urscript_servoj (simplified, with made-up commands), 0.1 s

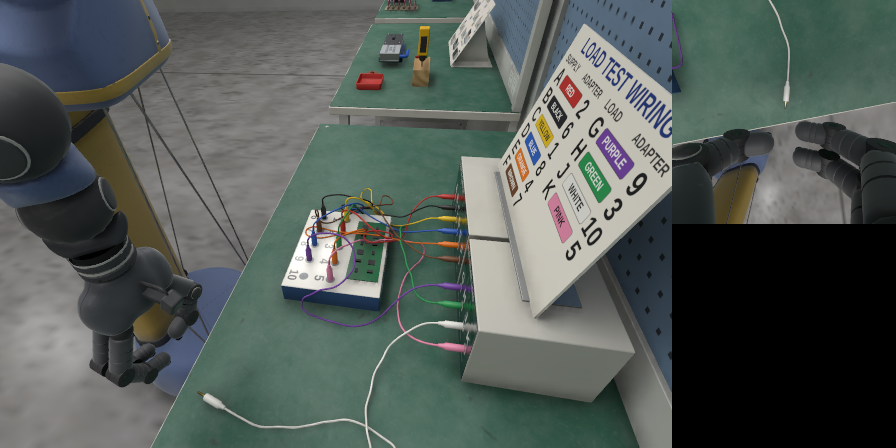R joints 78 101 -102 127 -68 -12 -131, 366 -620 947, 1 2 -100, -44 -90 -3, 20, tips 0 -22 159, 15 21 160, -15 20 160. Torso joints 851. Base. Camera 639 -906 1416, -5 76 -65, 100 2 -5
servoj([1.3672, 1.7557, -1.7865, 2.2108, -1.1896, -0.2010, -2.2830])
rq_move(222)
set_thumb([0.000, -0.022, 0.159])
set_index([0.015, 0.021, 0.160])
set_middle([-0.015, 0.020, 0.160])
set_torso([0.851])
set_base([0.000, 0.000, 0.0000])

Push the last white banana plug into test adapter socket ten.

servoj([1.3617, 1.7489, -1.7902, 2.2022, -1.1806, -0.2029, -2.2833])
set_thumb([0.000, -0.022, 0.158])
set_index([0.015, 0.020, 0.160])
set_middle([-0.015, 0.021, 0.160])
set_base([0.000, 0.000, 0.0002])
